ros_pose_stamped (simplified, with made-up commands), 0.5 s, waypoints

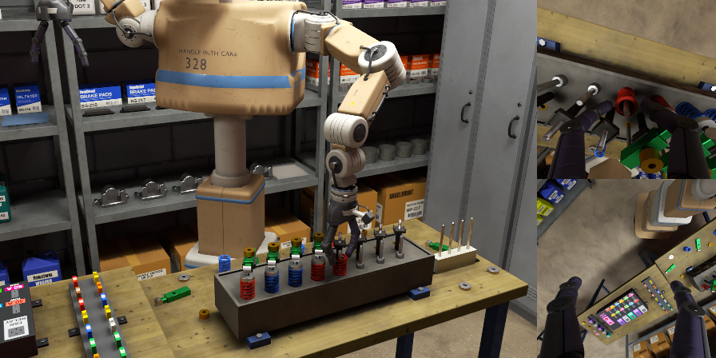R 312 -355 1362, 0 0 -100, 0 100 0, 126, tips 0 -74 146, 0 74 147. L 405 405 948, 0 0 -100, 84 -55 0, 40, tips 0 29 146, 0 -28 146. Base. Camera 1574 528 1582, -91 -23 -35, -25 97 0
right_pose: {position: {x: 0.3115, y: -0.3550, z: 1.3623}, orientation: {x: 0.000, y: -1.000, z: 0.000, w: 0.001}}
right_gripper: {position: 0.1261}
right_thumb: {thumb_x: 0.0000, thumb_y: -0.0744, thumb_z: 0.1461}
right_index: {index_x: 0.0000, index_y: 0.0736, index_z: 0.1467}
left_pose: {position: {x: 0.4052, y: 0.4045, z: 0.9482}, orientation: {x: -0.880, y: -0.475, z: 0.000, w: 0.001}}
left_gripper: {position: 0.0403}
left_thumb: {thumb_x: 0.0000, thumb_y: 0.0288, thumb_z: 0.1456}
left_index: {index_x: 0.0000, index_y: -0.0280, index_z: 0.1463}
base: {forward: 0.0000, left: 0.0000, turn_left: 0.000}

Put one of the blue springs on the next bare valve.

right_pose: {position: {x: 0.3114, y: -0.3549, z: 1.3624}, orientation: {x: 0.000, y: -1.000, z: 0.000, w: 0.001}}
left_pose: {position: {x: 0.4058, y: 0.4043, z: 0.9644}, orientation: {x: -0.880, y: -0.475, z: 0.000, w: 0.001}}
left_gripper: {position: 0.0437}
left_thumb: {thumb_x: 0.0000, thumb_y: 0.0308, thumb_z: 0.1455}
left_index: {index_x: 0.0000, index_y: -0.0299, index_z: 0.1462}
base: {forward: 0.0000, left: -0.0001, turn_left: 0.000}
